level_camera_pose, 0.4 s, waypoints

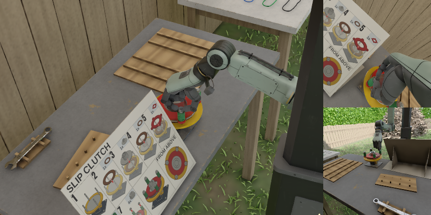R -2 1005 1039, 0 100 -1, -95 0 31, 6, tips 21 36 129, 25 71 131, 8 53 79, -13 49 70. Base. Camera 1149, -4 69 72, 100 6 0
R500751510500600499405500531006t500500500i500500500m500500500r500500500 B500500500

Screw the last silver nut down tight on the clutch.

R500752509500600500428500570000t503516492i502485491m500501498r500501498
